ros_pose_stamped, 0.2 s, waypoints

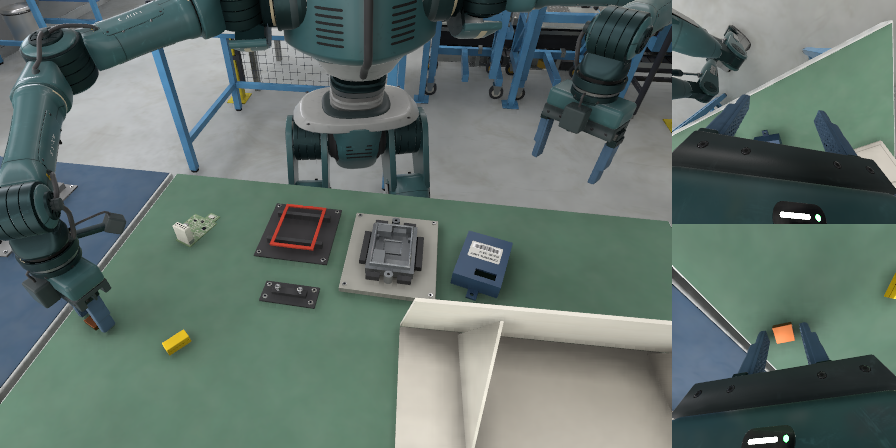R 505 -451 866, 0 -1 -100, 58 82 0, 44. L 335 314 968, -1 0 -100, 82 58 -1, 91. Base. Camera 910 -93 1400, -73 2 -68, 6 100 -3
right_pose: {position: {x: 0.5046, y: -0.4515, z: 0.8664}, orientation: {x: 0.303, y: 0.953, z: -0.003, w: 0.003}}
right_gripper: {position: 0.0436}
left_pose: {position: {x: 0.3348, y: 0.3144, z: 0.9679}, orientation: {x: -0.461, y: -0.888, z: 0.002, w: 0.003}}
left_gripper: {position: 0.0910}
base: {forward: 0.0000, left: 0.0000, turn_left: 0.000}

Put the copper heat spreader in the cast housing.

right_pose: {position: {x: 0.5047, y: -0.4515, z: 0.8666}, orientation: {x: 0.303, y: 0.953, z: -0.002, w: 0.003}}
right_gripper: {position: 0.0147}
base: {forward: -0.0001, left: -0.0001, turn_left: 0.000}
